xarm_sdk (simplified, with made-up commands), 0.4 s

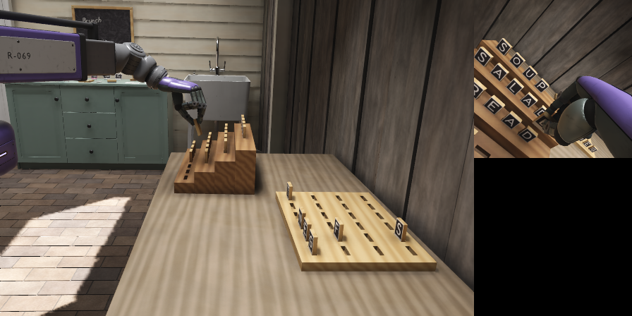R 462 506 175, 32 -10 -94, 95 5 32, 4, tips 14 37 122, 21 57 121, 4 55 124, -9 31 78, -18 32 70. Base. Camera 526 -543 382, 5 96 -29, 100 -4 3
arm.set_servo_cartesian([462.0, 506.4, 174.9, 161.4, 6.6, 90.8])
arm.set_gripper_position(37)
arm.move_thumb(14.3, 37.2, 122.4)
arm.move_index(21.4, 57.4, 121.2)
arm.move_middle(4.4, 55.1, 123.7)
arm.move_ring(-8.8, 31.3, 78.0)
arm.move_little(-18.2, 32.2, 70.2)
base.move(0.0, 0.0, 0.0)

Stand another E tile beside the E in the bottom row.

arm.set_servo_cartesian([429.6, 543.0, 104.0, 161.1, 6.6, 90.6])
arm.set_gripper_position(0)
arm.move_thumb(13.0, 45.7, 119.2)
arm.move_index(21.2, 54.8, 120.1)
arm.move_middle(4.6, 50.2, 121.6)
arm.move_ring(-8.9, 31.2, 76.9)
arm.move_little(-17.9, 32.5, 70.9)
base.move(-0.1, 0.0, 0.0)
